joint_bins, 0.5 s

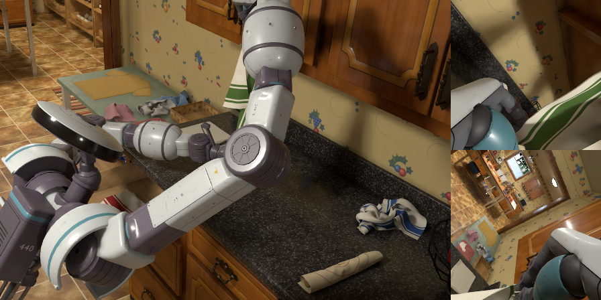R joints -7 147 96 71 134 -69 -41, 685 -33 1559, 50 27 -82, 0 95 31, 0, tips 21 50 154, 30 63 155, 4 62 155. L joints -68 130 101 109 165 -9 13, 748 -45 1086, -24 -97 9, -97 25 5, 34, tips 21 -31 153, 30 -85 154, 6 -85 154. Torso joints 292. Base. Camera -304 -1171 1957, 55 68 -47, 79 -60 6

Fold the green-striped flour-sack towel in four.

126 126 126 133 128 131 128 0 128 128 128 128 128 128 128 128 128 126 128 127 122 128 116 112 72 128 128 128 128 128 128 128 128 128 135 128 128 128
